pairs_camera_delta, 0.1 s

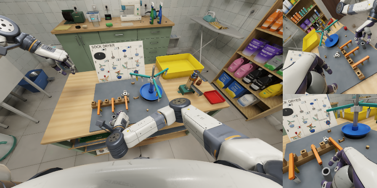R -159 141 565, -59 14 79, 55 -65 52, 26, tips 15 19 124, 15 75 125, 7 44 74, -10 40 66, -21 39 60. L -381 -113 493, 0 62 78, -98 16 -12, 14, tips 15 -26 124, 15 -68 126, 6 -43 74, -10 -40 66, -21 -39 59. Camera 596, 0 -63 -78

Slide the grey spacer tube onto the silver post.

R: position x=-3 y=+2 z=+5 rotation rx=+0.1 ry=-0.2 rz=+0.2 grip=+1 thumb thumb_x=+0 thumb_y=+0 thumb_z=+0 index index_x=+0 index_y=+0 index_z=+0 middle middle_x=+0 middle_y=+0 middle_z=+0 ring ring_x=+0 ring_y=+0 ring_z=+0 little little_x=+0 little_y=+0 little_z=+0 | L: position x=+0 y=+0 z=+0 grip=-1 thumb thumb_x=+0 thumb_y=+0 thumb_z=+0 index index_x=+0 index_y=+0 index_z=+0 middle middle_x=+0 middle_y=+0 middle_z=-1 ring ring_x=+0 ring_y=+0 ring_z=+0 little little_x=+0 little_y=+0 little_z=+0
